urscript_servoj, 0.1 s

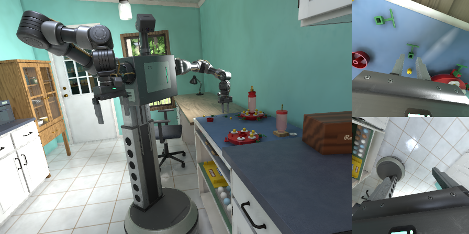R joints -3 119 8 135 -71 24 142, 316 -471 309, 0 0 -100, 0 -100 0, 110. L joints 95 97 -118 106 -68 -7 55, 269 622 63, 0 0 -100, 68 73 0, 30. Torso joints 770. Base. Camera 970 -913 481, -61 75 -25, 79 60 -10
servoj([-0.0449, 2.0841, 0.1418, 2.3539, -1.2478, 0.4151, 2.4713]) # right
rq_move(0) # right
servoj([1.6532, 1.6864, -2.0578, 1.8423, -1.1819, -0.1161, 0.9520]) # left
rq_move(185) # left
set_torso([0.770])
set_base([0.000, 0.000, 0.0000])

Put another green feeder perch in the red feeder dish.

servoj([1.6451, 1.6783, -2.0683, 1.8344, -1.1628, -0.1163, 0.9510]) # left
set_base([0.000, 0.000, 0.0004])
